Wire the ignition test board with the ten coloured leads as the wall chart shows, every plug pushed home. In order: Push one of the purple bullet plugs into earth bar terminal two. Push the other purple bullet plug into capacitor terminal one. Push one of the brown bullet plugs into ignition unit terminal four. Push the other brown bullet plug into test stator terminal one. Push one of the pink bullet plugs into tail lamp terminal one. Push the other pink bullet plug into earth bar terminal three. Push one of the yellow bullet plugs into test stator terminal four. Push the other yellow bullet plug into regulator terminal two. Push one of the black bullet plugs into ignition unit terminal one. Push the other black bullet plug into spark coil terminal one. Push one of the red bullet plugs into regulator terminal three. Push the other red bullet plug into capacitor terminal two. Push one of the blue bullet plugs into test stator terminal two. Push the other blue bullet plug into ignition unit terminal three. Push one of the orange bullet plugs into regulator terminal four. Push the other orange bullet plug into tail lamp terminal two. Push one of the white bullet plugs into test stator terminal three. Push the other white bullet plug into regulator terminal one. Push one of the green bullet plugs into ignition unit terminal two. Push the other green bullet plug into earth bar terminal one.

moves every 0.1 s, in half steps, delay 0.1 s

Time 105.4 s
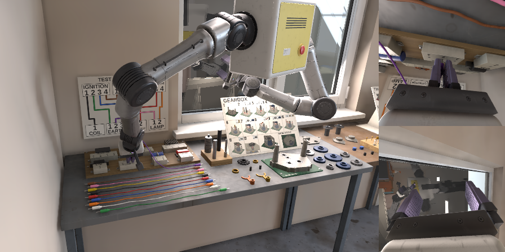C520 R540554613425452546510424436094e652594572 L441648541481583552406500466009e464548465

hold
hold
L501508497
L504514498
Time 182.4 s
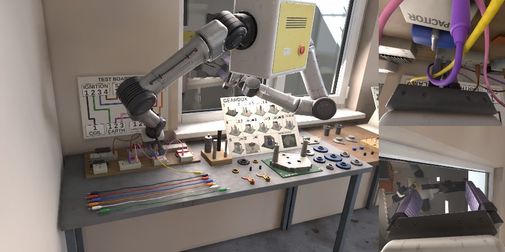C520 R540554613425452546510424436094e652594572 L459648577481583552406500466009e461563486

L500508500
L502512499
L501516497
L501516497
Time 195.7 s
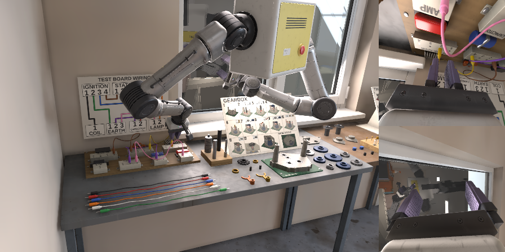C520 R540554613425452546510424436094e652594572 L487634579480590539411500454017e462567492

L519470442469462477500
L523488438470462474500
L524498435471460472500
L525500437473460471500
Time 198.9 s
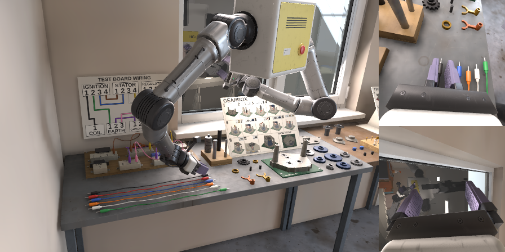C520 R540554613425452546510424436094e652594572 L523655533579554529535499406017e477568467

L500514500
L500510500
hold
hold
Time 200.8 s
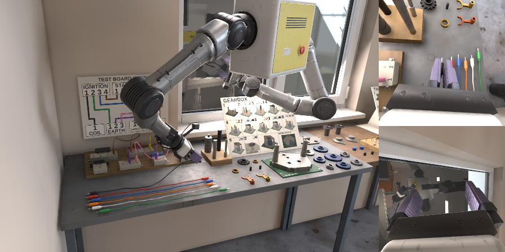C520 R540554613425452546510424436094e652594572 L514640536572568514519500402009e467557468

L395430526499538536500
L388444525499538536500
L383456525501536535500
L381466524506536535500
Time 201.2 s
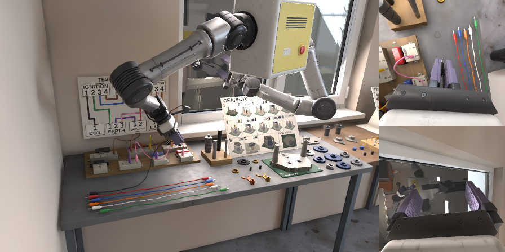C520 R540554613425452546510424436094e652594572 L492625541553585496492500400009e460548471

L381476524508536536500
L378486523510538535500
L378492523512538534500e485484516
L377492521516536534500e487482511
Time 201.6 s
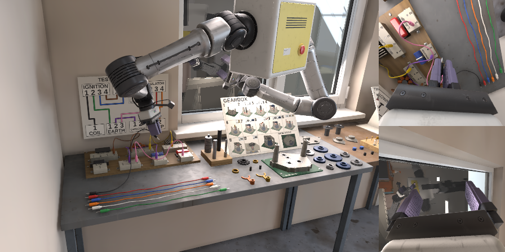C520 R540554613425452546510424436094e652594572 L467619546528596490466500406009e456544475

L374494520518536533500e491484504
L375496517520538533500
L375496517522538532500
L375498517525536528500
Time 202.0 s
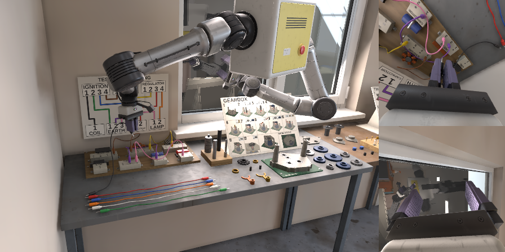C520 R540554613425452546510424436094e652594572 L440618550502600498442500418009e454541477

L375502517526536527500
L379514516529538524500
L387530514531538523500
L407556509532536520500
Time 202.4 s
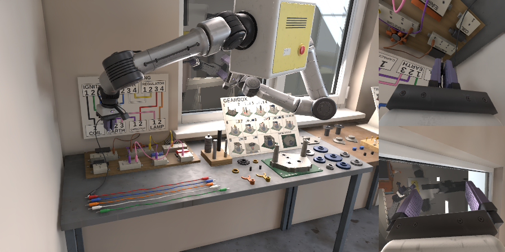C520 R540554613425452546510424436094e652594572 L414618554486597518422500437009e453541478

L429578505532534520500
L457592498528530518500
L478594495524524513500
L493580495515516508500
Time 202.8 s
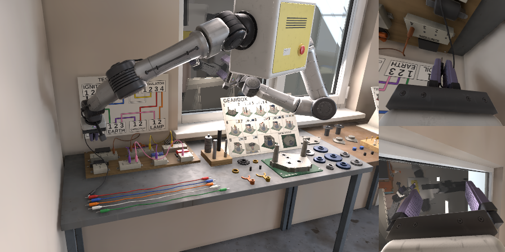C520 R540554613425452546510424436094e652594572 L399632555481588543409500458009e455550483

L500560496509508505500
L501534497
hold
hold
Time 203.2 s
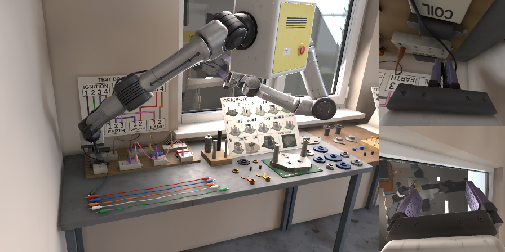C520 R540554613425452546510424436094e652594572 L398645555481584551406500466009e458560488

hold
hold
hold
hold
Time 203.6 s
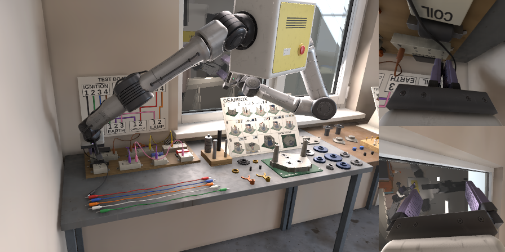C520 R540554613425452546510424436094e652594572 L398645555481584551406500466009e458560488

hold
hold
hold
L500502500
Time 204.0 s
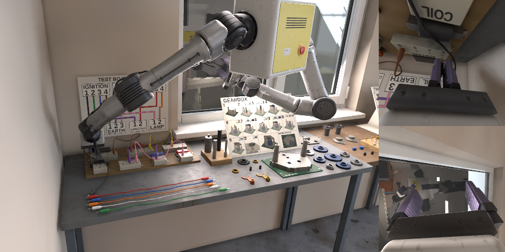C520 R540554613425452546510424436094e652594572 L398645555481584551406500466009e458560488

L500506500503502501500
L501508502
L503510501
L500510500
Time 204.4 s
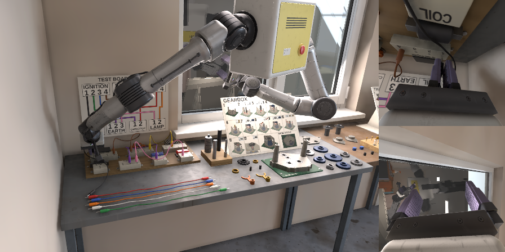C520 R540554613425452546510424436094e652594572 L398646555481583552406500466009e459561488

L500510500
L500508500
hold
hold
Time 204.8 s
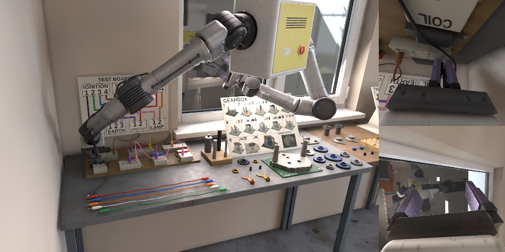C520 R540554613425452546510424436094e652594572 L398648555481583552406500466009e460563489

hold
hold
hold
L502508499
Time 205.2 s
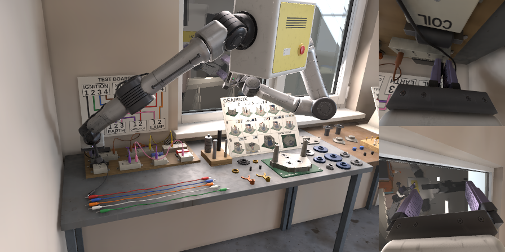C520 R540554613425452546510424436094e652594572 L398648555481583552406500466009e460563489

L502514499
L504518500
L504518500
L504520500
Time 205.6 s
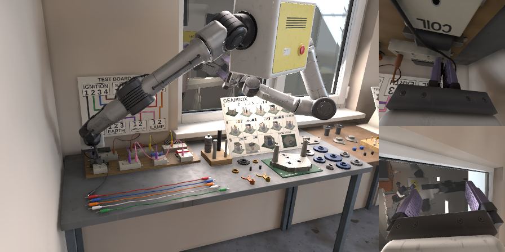C520 R540554613425452546510424436094e652594572 L398649555481583553406500466009e460564490

L504522500
hold
hold
hold
